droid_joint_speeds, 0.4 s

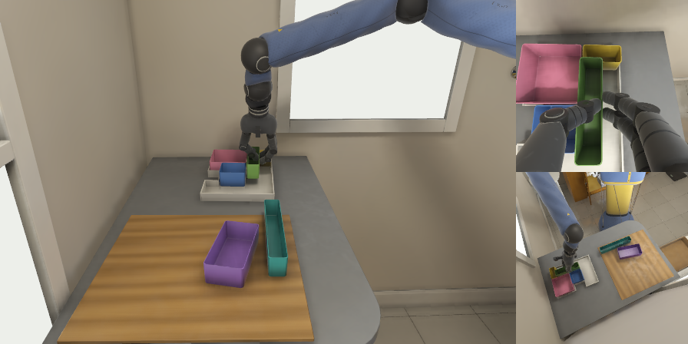R joints 110 29 -127 78 -77 2 -65, 945 -385 80, 14 -36 -92, -93 -37 0, 0, tips 0 -11 176, 15 8 178, -15 9 177. Torso joints 598. Base. Camera 486 618 506, 38 -83 -40, -91 -42 1

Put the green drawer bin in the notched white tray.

[-0.07, 0.00, 0.00, -0.02, 0.05, -0.04, 0.01, 1.00, 0.000, 0.000, 0.000, 0.000, 0.000, 0.000, 0.000, 0.000, 0.000, 0.000, 0.000, 0.000, 0.000]
